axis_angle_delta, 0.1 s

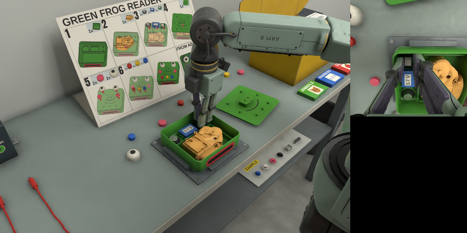R 640 -56 45, 0 0 -100, -99 -13 0, 16. Camera 162 342 555, 64 -42 -64, -56 -83 -1

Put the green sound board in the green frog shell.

position: -0.1 0.1 1.1
